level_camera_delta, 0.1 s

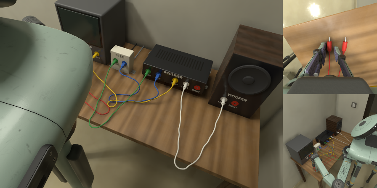R -367 649 657, 0 100 0, 60 0 80, 24. Base. Camera 1447, 5 75 66, 100 -6 0

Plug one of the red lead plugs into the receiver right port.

R500503500
